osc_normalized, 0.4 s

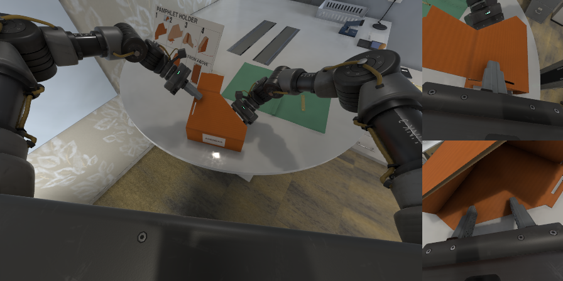R 549 -22 1067, -42 59 -69, 81 58 0, 61. L 588 108 1197, -16 -77 -62, -98 20 1, 0. Base. Head 6 57. Camera 115 8 1621, 54 6 -84, 11 -99 0

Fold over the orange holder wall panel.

[0.000, 0.000, 0.000, 0.000, 0.000, 0.000, -0.11, 0.070, -0.013, -0.216, -0.004, 0.003, 0.017, 1.00, 0.000, 0.000, 0.000, 0.000, 0.000]
